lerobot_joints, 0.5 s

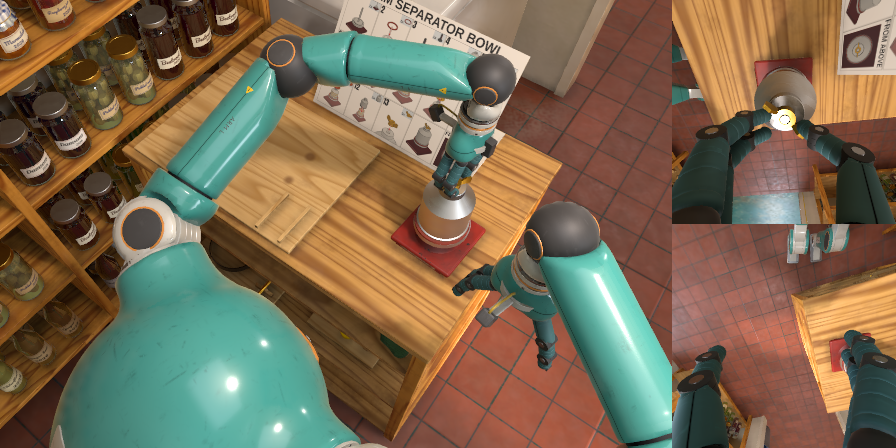R joints 151 82 -85 116 127 -100 -21, 386 -195 1075, 0 0 -100, 0 100 0, 126, tips 0 -75 146, 12 74 147, -12 74 147. L joints 138 44 -86 72 -67 95 62, 560 41 1008, -1 0 -100, 100 6 -1, 27, tips 0 23 145, 12 -22 147, -12 -21 147. Torso joints 369. Base. Camera 16 -271 1814, 34 40 -85, 77 -64 0
{"right_j1.pos": 150.7, "right_j2.pos": 82.2, "right_j3.pos": -85.0, "right_j4.pos": 116.4, "right_j5.pos": 126.9, "right_j6.pos": -100.1, "right_j7.pos": -21.4, "right_grip.pos": 100, "right_thumb_x.pos": 0.0, "right_thumb_y.pos": -74.9, "right_thumb_z.pos": 145.6, "right_index_x.pos": 11.5, "right_index_y.pos": 73.6, "right_index_z.pos": 146.7, "right_middle_x.pos": -11.5, "right_middle_y.pos": 73.6, "right_middle_z.pos": 146.7, "left_j1.pos": 137.5, "left_j2.pos": 43.7, "left_j3.pos": -85.6, "left_j4.pos": 72.3, "left_j5.pos": -67.1, "left_j6.pos": 95.4, "left_j7.pos": 62.2, "left_grip.pos": 22, "left_thumb_x.pos": 0.0, "left_thumb_y.pos": 22.9, "left_thumb_z.pos": 145.0, "left_index_x.pos": 11.5, "left_index_y.pos": -21.7, "left_index_z.pos": 146.6, "left_middle_x.pos": -11.5, "left_middle_y.pos": -21.4, "left_middle_z.pos": 146.5, "t1.pos": 369.3, "forward.pos": 0.0, "left.pos": 0.0, "turn_left.pos": 0.0}

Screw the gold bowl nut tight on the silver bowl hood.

{"right_j1.pos": 150.6, "right_j2.pos": 82.2, "right_j3.pos": -85.0, "right_j4.pos": 116.4, "right_j5.pos": 126.9, "right_j6.pos": -100.1, "right_j7.pos": -21.4, "right_grip.pos": 100, "right_thumb_x.pos": 0.0, "right_thumb_y.pos": -74.9, "right_thumb_z.pos": 145.6, "right_index_x.pos": 11.5, "right_index_y.pos": 73.6, "right_index_z.pos": 146.8, "right_middle_x.pos": -11.5, "right_middle_y.pos": 73.6, "right_middle_z.pos": 146.8, "left_j1.pos": 135.2, "left_j2.pos": 44.1, "left_j3.pos": -81.4, "left_j4.pos": 73.9, "left_j5.pos": -69.9, "left_j6.pos": 97.4, "left_j7.pos": 21.0, "left_grip.pos": 26, "left_thumb_x.pos": 0.0, "left_thumb_y.pos": 25.9, "left_thumb_z.pos": 145.8, "left_index_x.pos": 11.5, "left_index_y.pos": -22.9, "left_index_z.pos": 147.0, "left_middle_x.pos": -11.5, "left_middle_y.pos": -22.8, "left_middle_z.pos": 147.0, "t1.pos": 369.4, "forward.pos": -0.1, "left.pos": 0.2, "turn_left.pos": 0.0}
